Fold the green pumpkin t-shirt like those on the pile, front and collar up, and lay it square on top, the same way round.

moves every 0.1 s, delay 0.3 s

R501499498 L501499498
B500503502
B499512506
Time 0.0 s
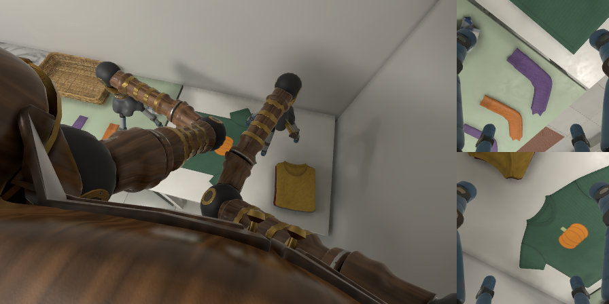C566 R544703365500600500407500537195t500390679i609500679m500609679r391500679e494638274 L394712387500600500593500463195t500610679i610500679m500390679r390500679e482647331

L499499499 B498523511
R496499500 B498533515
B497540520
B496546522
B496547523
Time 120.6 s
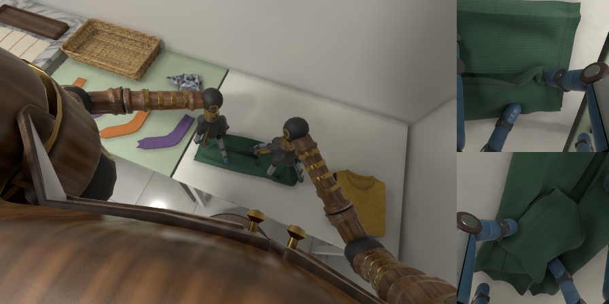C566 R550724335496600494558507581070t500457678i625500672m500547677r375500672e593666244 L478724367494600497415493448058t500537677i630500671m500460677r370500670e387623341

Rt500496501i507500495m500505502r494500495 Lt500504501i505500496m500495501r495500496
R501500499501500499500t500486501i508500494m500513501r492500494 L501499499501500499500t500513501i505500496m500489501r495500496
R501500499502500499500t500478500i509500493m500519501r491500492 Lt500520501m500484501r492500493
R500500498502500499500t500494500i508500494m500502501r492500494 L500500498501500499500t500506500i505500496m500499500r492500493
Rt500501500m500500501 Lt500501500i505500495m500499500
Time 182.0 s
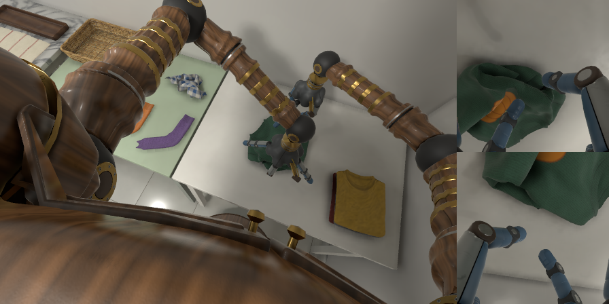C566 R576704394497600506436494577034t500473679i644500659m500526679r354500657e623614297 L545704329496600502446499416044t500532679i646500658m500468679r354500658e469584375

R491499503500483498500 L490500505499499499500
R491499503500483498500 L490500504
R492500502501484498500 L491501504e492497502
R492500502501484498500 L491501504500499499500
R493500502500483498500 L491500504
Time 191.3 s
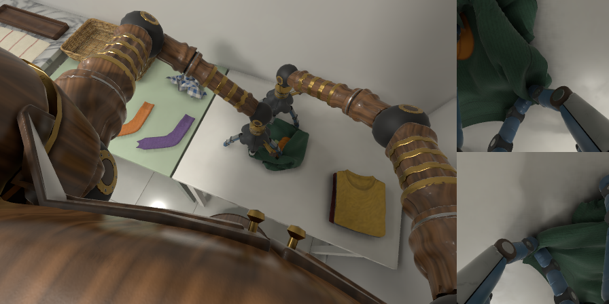C566 R552725398500600500463500407000t500497678i620500675m500516677r384500677e599611315 L525725355500600500481500402000t500504679i625500673m500486678r376500674e441596375

Lr503500501
Li496500502
hold
Lr501500500
hold
L500501499
hold
hold
L499502499
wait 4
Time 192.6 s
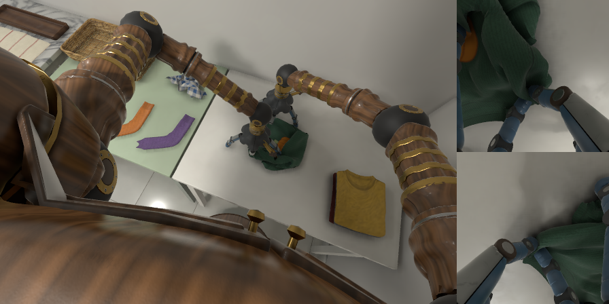C566 R552725398500600500463500407000t500497678i616500677m500516677r385500677e599611315 L525725355500600500481500402000t500504679i621500675m500486678r385500677e441596375

hold
hold
L500501499
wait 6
R501496498 L500496499500501501500
R500488498501501500500 L500489499500503501500
R500481498501502500500 L501482500500504501500i497500501
R500475498501502500500 L501478499500504500500
R500471498501503500500 L501475499501505500500i498500501e502481505
R499470498501504500500 L501473499502506500500i498500501e502477506
R499470499501504499500 L501472500502507500500e502478505
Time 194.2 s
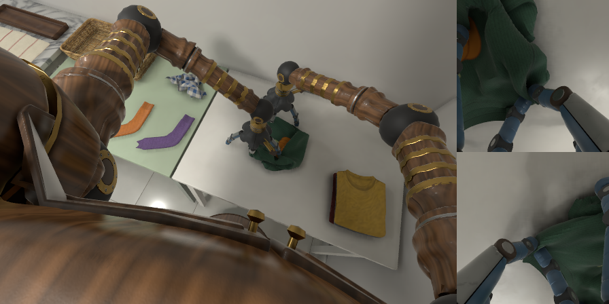C566 R552720397500600501461500408000t500497678i616500677m500515677r385500677e602609314 L525719355500600500477500403000t500504679i618500676m500486678r385500677e440593375

R500471500502504499500 L501473500502507500500e500480504
R499473500502504500500 L500475500502506500500e500483503
R500476499501504500500 L500478499501506500500e500483503
R500480499501503499500 L500482499501505500500
R500484500501502499500e500491503 L501486499501503500500
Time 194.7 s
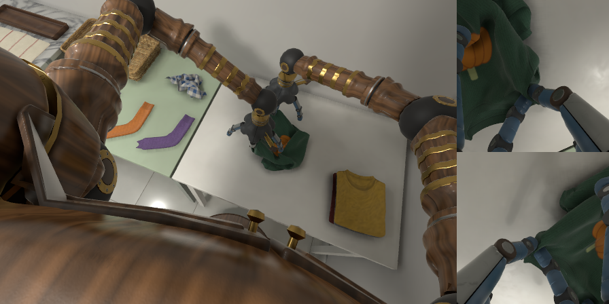C566 R552704397501600504454504411000t500497678i616500677m500515677r385500677e609602314 L525705355501600504466504406000t500504679i616500677m500486678r385500677e440582378

Re498494503 L500492499501502500500
R500497499 L500497499500501500500
hold
R500499499 L500500499
hold
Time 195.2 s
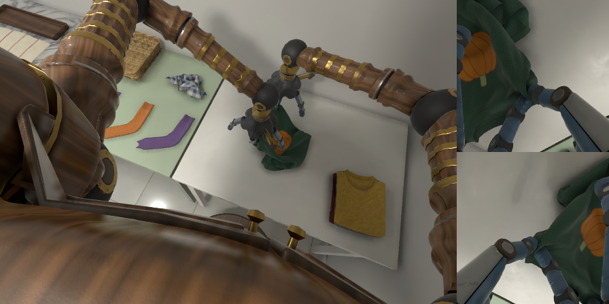C566 R552696398502600505451506413000t500497678i616500677m500515677r385500677e612597314 L525698356502600505459506409000t500504679i616500677m500486678r385500677e439575379

hold
hold
R501482500501503500500 L500483500501508500500
R501465501501504500500 L501467501502514500500e499469503
R502457502502503500500 L501460502503510500500e500466502
R501459502502502500500 L501461502503504500500e497472501
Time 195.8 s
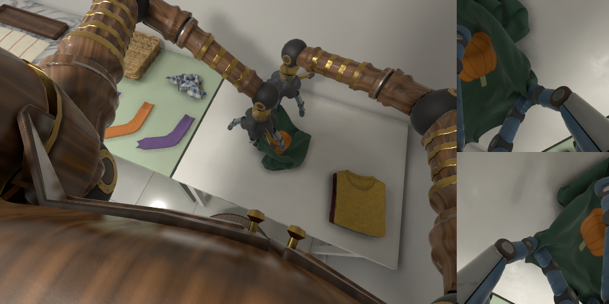C566 R552696397502600505450506413000t500497678i616500677m500515677r385500677e612597314 L525697355502600505458505409000t500504679i616500677m500486678r385500677e439575379

R503460503502501499500 L501461504502502500500
R502460504502501499500 L501461504502501499500e493471499
R502461503502501499500m500469479 L501462504502501499500e493472498
R503460503503502499500 L500462505502501500500e494473497
R503460503503502499500 L500461505503502500500e494473496
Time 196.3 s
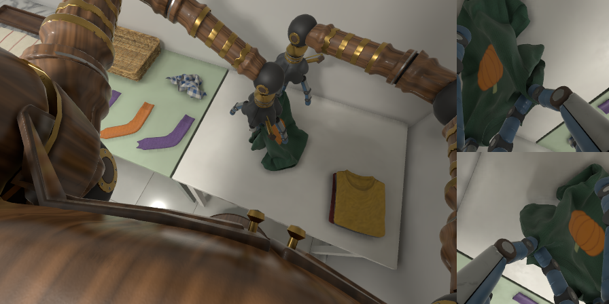C566 R553674400503599509446510416000t500496678i616500677m500515677r385500677e617587315 L526677358504599510446510416000t500504679i616500677m500486678r385500677e436559380

R503458504503502499500e502477503 L501460506503502499500e493471495
R504458504502503499500e501477503 L500459507503503499500e491472494
R505456505503504499500e501478502 L499458509503504500500e490471493
R505456506503505500500e501478501 L498458511504505500500e490471491
R505457506504506500500 L498458511504505500500e487475491
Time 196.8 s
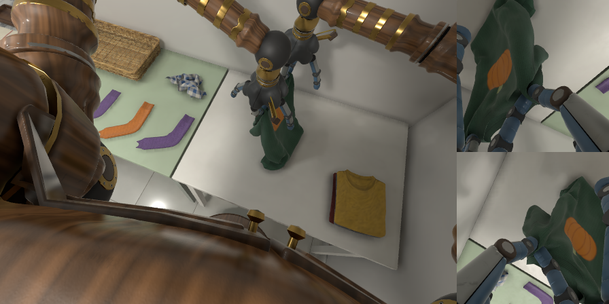C566 R554652402506599515444515419000t500496678i616500677m500515677r385500677e620575315 L526655362506599514444515419000t500504679i616500677m500486678r385500677e432542378

R506459505504506500500 L497460511504506500500e482492494
R505462502503507500500 L496464511504507500500e480500496
R505467501503508500500 L494470511503508501500
R504472500503508500500 L494474510503508501500e485499496
R505474497504510501500 L493476510504509502500e484507498
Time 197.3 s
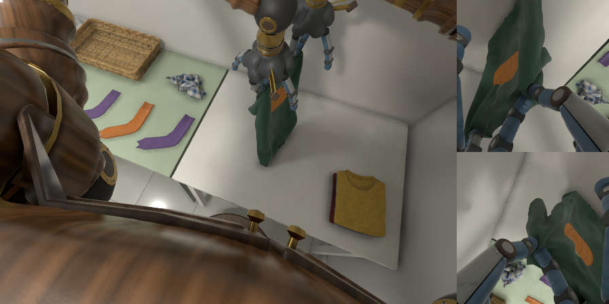C566 R557629406508598521435521427000t500497678i616500677m500515677r385500677e622562315 L525632368508597521436521426000t500504679i616500677m500486678r385500677e424528373

R505476495504512502500 L491477511504511503500e484504497
R505477494504513503500 L490479512504513503500e486495494
R504478492503514504500 L490480513504514504500e487491493
R504481491503515504500 L489482514504515504500e486503496
R503484491503515504500 L489484515504515504500e485514499
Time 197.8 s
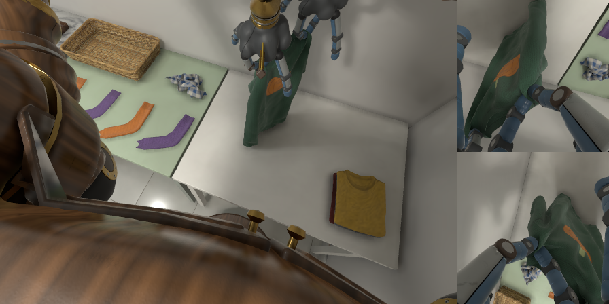C566 R560614406510596526422523442000t500497678i616500677m500515677r385500677e625555312 L520618375510596525422523441000t500504679i616500677m500486678r385500677e414527370

R501488490503515504500 L490489514504515505500e488513500
R500492489503514504500 L490493514503514505500e492504498
R500495489503514505500 L491495513503514505500e492500497
R499497488502514505500 L491497512503513505500e493499497
R496498487502514505500 L491498512503513505500e494499497
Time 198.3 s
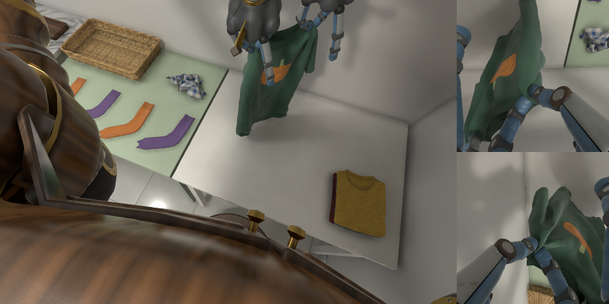C566 R561606402510595529407519468000t500497678i616500677m500515677r385500677e628552309 L515611384510595529407519468000t500504679i616500677m499486678r385500677e405529367

R494498487502513505500 L491497512503513505500
R494498487502513505500 L491497512503514505500
R493498487502514505500 L491498512503514505500
R492498487502514505500 L491498512503513505500
R490498487502514505500 L492498512503513505500
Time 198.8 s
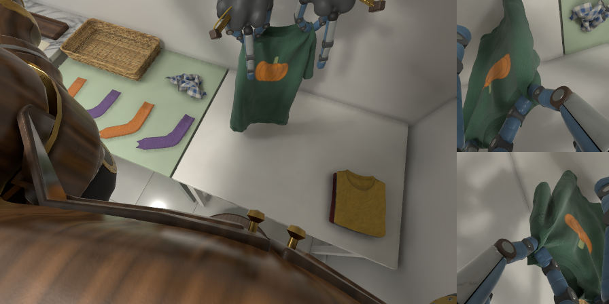C566 R559604396509595531401511494000t500497678i616500677m500515677r385500677e631553307 L509609392509595531401512493000t500504679i616500677m499486678r385500677e400527365

R489499486502514505500 L492498511502514506500
R488499486502513505500e498504502 L493499511502514506500e499498499
R487499486502513506500e498504502 L493499511503513506500
R487498487502514506500e497505503 L494498511503513506500
R486499487501514506500e496506504 L494498511502514506500
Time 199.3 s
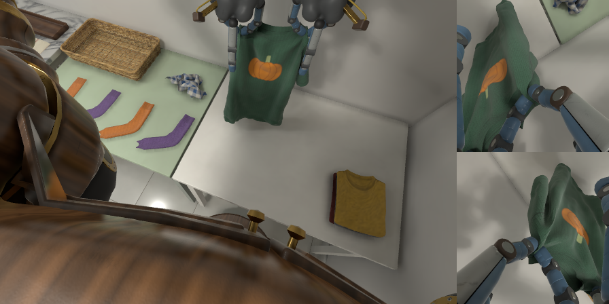C566 R553604390508594533402501521000t500497678i616500677m500515677r385500677e631556307 L504609399508594532402501521000t500504679i616500677m499486678r385500677e396528363

R485499487501513506500 L494499511502514506500
R483499488502513506500 L494499510502513506500
R482499488502514507500 L495499510502513506500
R481499488501514507500 L495499510503514507500
R480499489501513507500 L495499509503514507500
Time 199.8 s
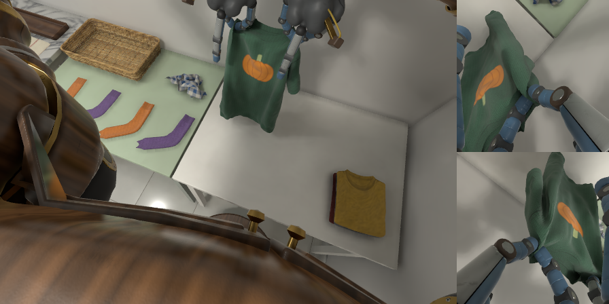C566 R545604383506594534412489545000t500497678i616500677m500516677r385500677e630558309 L501609406506594534411489545000t500504679i616500677m499486678r385500677e395526362

R478499489502513508500 L495498508502513508500
R477500489502514508500 L495498508502513508500
R477500489502514508500e488506509 L495499508502514508500e503507504
R476499490502513508500 L495499508502514508500e501513505
R475499491501513508500 L495499506502513508500e502511505
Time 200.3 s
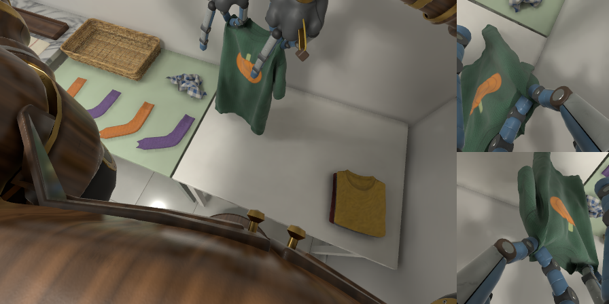C566 R534604378503593536429476566000t500497678i616500677m500516677r385500677e625563312 L497609412503593536428477566000t500504679i616500677m498486678r385500677e395526362

R474499492501513509500 L496499505502513509500e505503504
R474499492501513509500 L496499505502513509500e506496502
R475499492501513508500 L497499504502513508500
R476499492501513508500e484498509 L498498503501513508500
R475499493501513508500e489487507 L498498503501513508500
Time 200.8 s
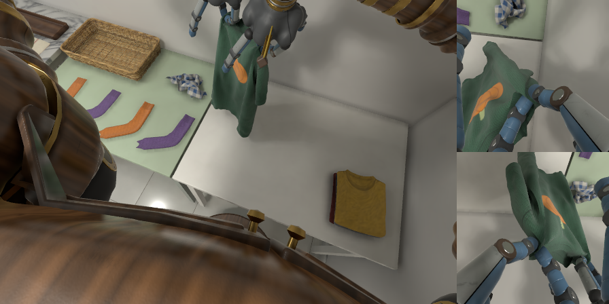C566 R520604374498592539453465581000t500497678i616500677m500516677r385500677e618566318 L494609417498592539453465581000t500504679i616500677m498486678r385500677e396528363

R475499494501512509500e487493507 L498499502501513508500
R475499495500512509500e484505508 L498499501500513508500
R474499496499513509500e480509509 L499499501500513509500e505507505
R473499496500513509500 L499499500500513509500e503517508
R473500496500513508500 L499500499499513508500
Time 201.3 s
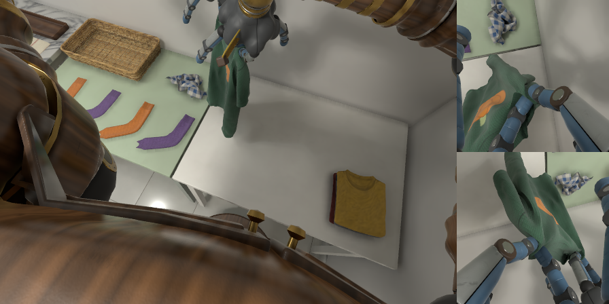C566 R505604372494591541480459589000t500497678i616500677m501516677r385500677e609564323 L492609420494591541480459589000t500504679i616500677m498486678r385500677e398525363

R473499497499513508500m499468478 L498500499499513508500
R474499497499513509500 L498499498500512509500
R476500498500512509500 L499499496500512509500
R478500499500511508500 L500499496499512508500
R479499499499510508500e482504505 L501499496499511507500
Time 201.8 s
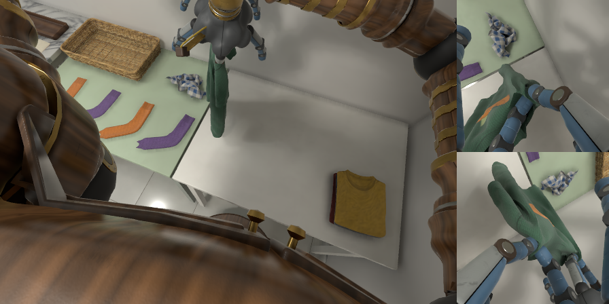C566 R490604371491591541510460591000t500497678i616500677m501516677r385500677e597568328 L491609420490590542510459591000t500504679i616500677m498486678r385500677e399528364

R480499499499509507500e484504504 L500500496499509506500
R484500500500509506500e486506503 L500500496499508506500
R487500500500507506500 L501499496499508505500
R490501500500506505500 L502500495499507505500e503510505
R492500499500505504500 L502500496500505504500e502515507
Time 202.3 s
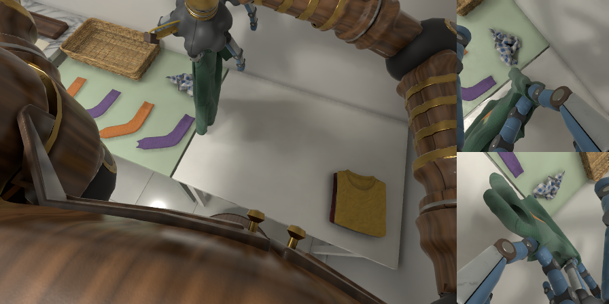C566 R479604371487590542532464588000t500497678i616500677m501516677r385500677e587572331 L491609419487590542531463588000t500504679i616500677m498486678r385500677e401525364

R494500499500504503500 L502501497500504503500e502514506
hold
R500499499501501501500
hold
hold
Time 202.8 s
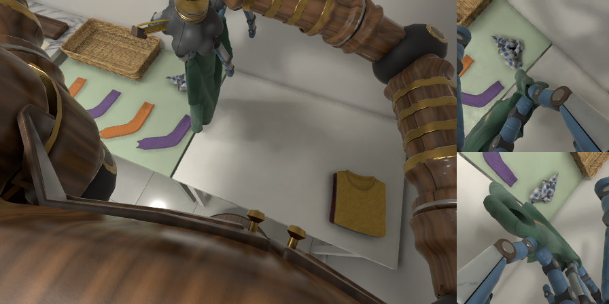C566 R473605372484589543545468584000t500497678i616500677m501516677r385500677e582575332 L491610418484589543544467583000t500504679i616500677m497486678r385500677e402528366

hold
hold
hold
hold
hold
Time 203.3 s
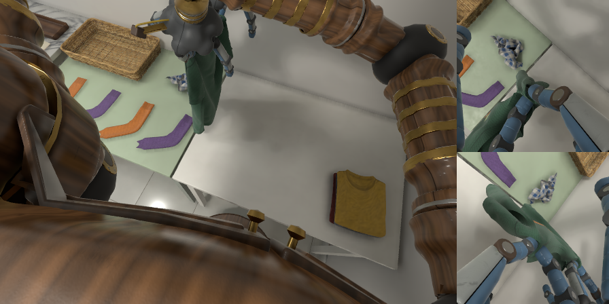C566 R473605372484589543546468583000t500497678i616500677m501516677r385500677e582575332 L491610418484589543545468583000t500504679i616500677m497486678r385500677e402529366

hold
hold
hold
hold
hold
hold
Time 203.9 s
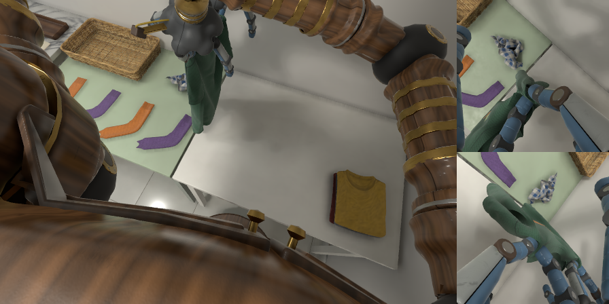C566 R473605372484589543545468583000t500497678i616500677m501516677r385500677e582575332 L491610418484589543545468583000t500504679i616500677m497486678r385500677e402529366

hold
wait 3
R501503497 L502502498500501501500
R501507496499500501500 L503506498500501502500
R503510496 L504509498500500502500
R505511496499499502500 L505511497
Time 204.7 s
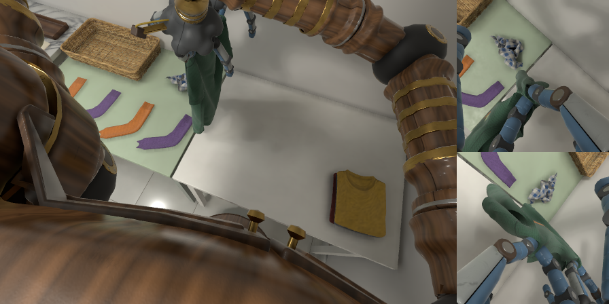C566 R473605372484589543545468583000t500497678i616500677m501516677r385500677e582575332 L491610418484589543545468583000t500504679i616500677m497486678r385500677e402529366

R506512496 L506513495500500501500
R508514495 L508514494
R512517492499499500500e514512494 L511517493499499500500
R516520490e519513492 L515520491
R520523489499499501500 L519522490499499501500
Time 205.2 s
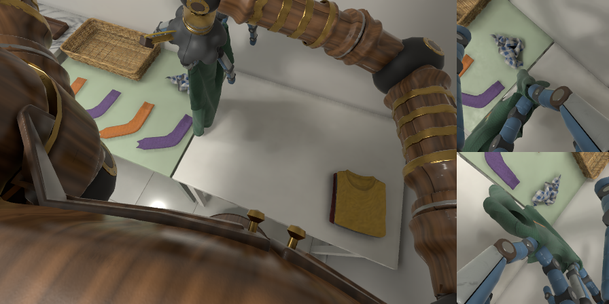C566 R475611371482589542545470584000t500497678i616500677m501516677r385500677e585580330 L493616417482589543546469583000t500504679i616500677m497486678r385500677e405531368

R523525488498499501500 L522524489499498501500
R524525488498499500500 L522525489499498500500
R523526488498498500500e524517485 L522525489499499500500e523518510
R523528488498498499500 L522526488498499500500e524518509
R525528487498498499500 L524527487498499499500e526522509
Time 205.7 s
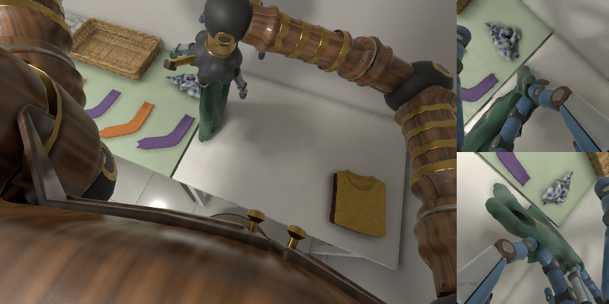C566 R485624366480590539544472585000t500497678i616500677m501516677r385500677e595589325 L502629413480589540544472585000t500504679i616500677m497486678r385500677e415539373

R526529487498498498500 L525528487498499498500e525524508
R527529487498498498500 L526529487497499498500e524523506
R527530486497497498500 L526530486497500498500
R528530486497497497500e523515478 L526529486498500498500
R527529486497497497500e521509478 L526528487498499498500
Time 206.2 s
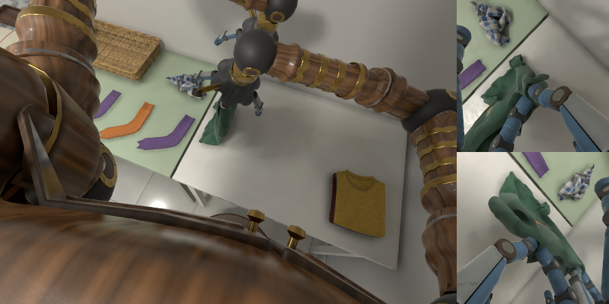C566 R497641360481591536540474588000t500497678i616500677m501516677r385500677e609599316 L515645407481591536541474587000t500504679i616500677m497486678r385500677e427550378

R526530486497497497500e522510478 L525529487498499498500
R526529487498497497500e521510478 L524528487498499497500
R525528487498498497500e520509478 L524527487498499497500
R525528487498497497500e519508478 L524527487498500498500
R525529487498497497500e519506479 L524527487498500498500
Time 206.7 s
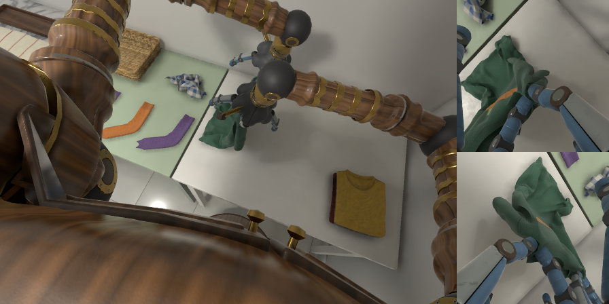C566 R512657353483594530533476591000t500497678i616500677m501516677r385500677e621606304 L529661400483594531539478589000t500504679i616500677m497486678r385500677e440561380

R525528487498497497500e518505479 L524527487499499497500
R525528487498496497500e517503479 L523527488499499497500
R525528487499496496500e516502480 L523526488499500497500
R525527487499496496500e515500482 L522526487498500497500
R523527487498496497500e514500483 L522526487498499496500
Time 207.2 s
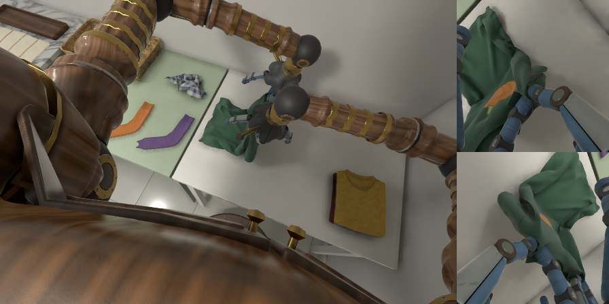C566 R526673347486595526527478594000t500497678i616500677m501516677r385500677e631610292 L542677394486595527537479591000t500504679i616500677m497486678r385500677e452574379

R523526488498496496500 L522525488499499496500
R523526488498496496500 L521524489499499497500
R522525488498496496500 L520523489498499497500
R521524488498495496500 L519523489498499497500
R520524489498495496500e509495491 L519522489498500496500
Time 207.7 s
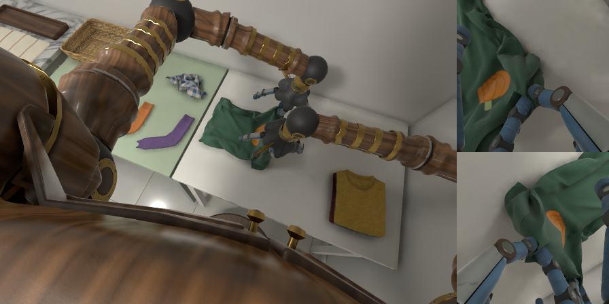C566 R539688340491597523517479596000t500497678i616500677m501516677r385500677e639611282 L554691388490597524534481592000t500504679i616500677m497486678r385500677e462585377

R521524489498495496500e508493493 L519522490498499496500
R521524489497494496500 L518522491498499496500
R520523490497493496500 L517522490498499496500
R519522490497494495500 L516521490498499495500
R518520490498494495500 L516518491498499496500
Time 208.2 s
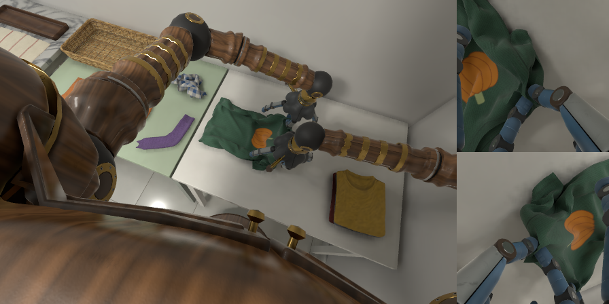C566 R550701335495598520508481598000t500497678i616500677m501516677r385500677e644610275 L564703383494598520531483593000t500504679i616500677m498486678r385500677e471595372

R516518491498495496500 L514516492498499496500
R513515492498496497500e503495500 L512513492
R511512493498496498500 L511510493499500498500
R510509494498497498500 L510508494499500498500
R510508494498498498500 L509508494499500498500e510505494
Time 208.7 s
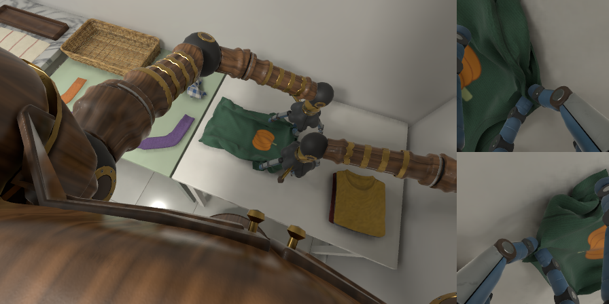C566 R561713330501599515495485599000t500497678i616500677m501516677r385500677e646608273 L574715378500599515528486595000t500504679i616500677m498486678r385500677e478604367

R509507494499498499500 L509506495499500498500e510502495
R508507495499498499500 L508505496e509504494
R507506496499498499500 L507505495499500499500
R506505496499498499500 L506504496
R505503496499498499500 L504502496500500499500
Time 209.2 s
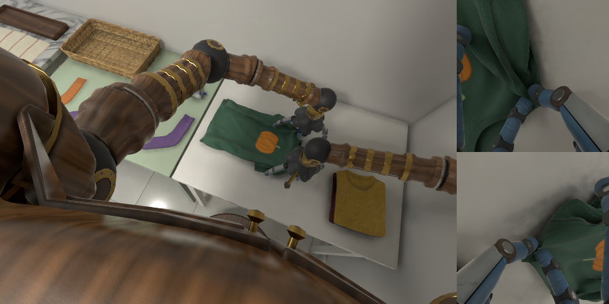C566 R567719327503599512489488599000t500497678i616500677m501516677r385500677e647606272 L580720375503599513528487595000t500504679i616500677m498486678r385500677e483607364

R503502497 L503501497
R501500498 L501500498500500499500
hold
hold
hold
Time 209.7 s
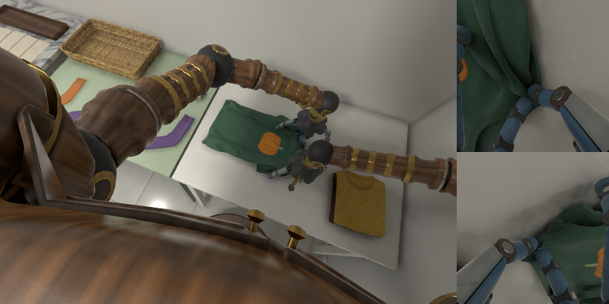C566 R571722325504599511486490598000t500497678i616500677m501516677r385500677e648606271 L584722373504599512528488595000t500504679i616500677m498486678r385500677e486609361

hold
hold
R497500500 L498499500
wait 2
R499499499 L498499499
hold
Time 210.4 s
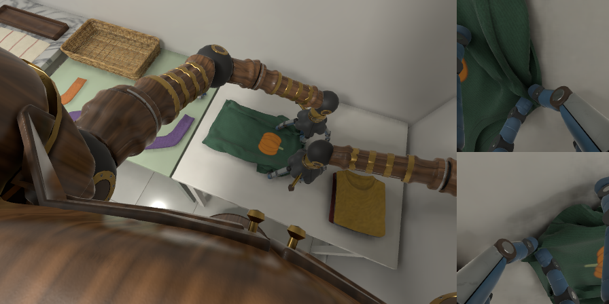C566 R571722325504599511486490598000t500497678i616500677m501516677r385500677e648606271 L584722373504599512528488595000t500504679i616500677m498486678r385500677e485609362

hold
R499500499 L499500500499500500500
R499501500499499500500 L499501501498500501500
R499501500 L500503502497500501500
R499501500499500500500 L500503502496501501500
R499501499499500500500 L499502502496501501500
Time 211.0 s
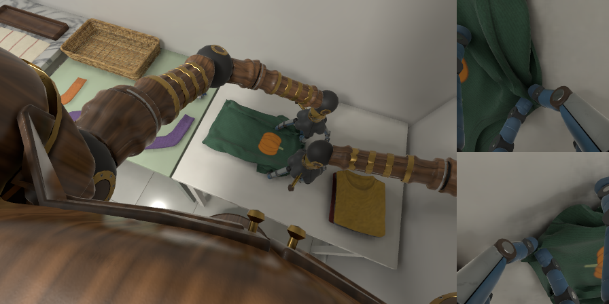C566 R571722325504599511486490598000t500497678i616500677m501516677r385500677e648606271 L584722373504599511528488595000t500504679i616500677m498486678r385500677e485609362

R499501499499500500500 L499502501
R499500499499500500500 L499501500499500500500
hold
hold
R499500500
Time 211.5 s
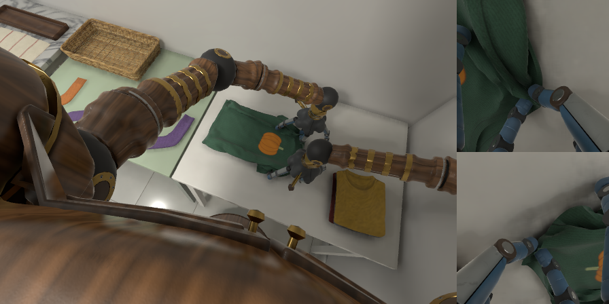C566 R571723325504600509485492599000t500497678i616500677m501516677r385500677e648606272 L584725374502600505529495596000t500504679i616500677m498486678r385500677e488611360

hold
Lt500478485i499500500m502530480
Lt500484490i498500500m502523487r501500501
L499500499t500489493m502517491
R499499499 Lt500491495m502513494
Lt500492495i501500500m502511494r499500500
L499499501t500496497i509500496m502509496r491500496
L499499502t500502498i520500489m502505498r481500490
L500499503t500510500i528500483m502499500r473500482
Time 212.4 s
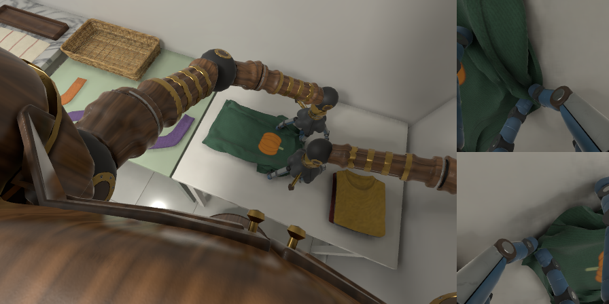C566 R571723325504600508485492599000t500497678i616500677m501516677r385500677e648606272 L584725374502600505529495596000t500505679i614500677m498486678r386500678e488611360

L500499503t500507500i520500487m502501500
L500499502t500510501i512500491m501495501r488500490
L499499502t500504500i505500496m501497500r494500495
L499499503t500506500m501493500
L499499503t500502500m501495500
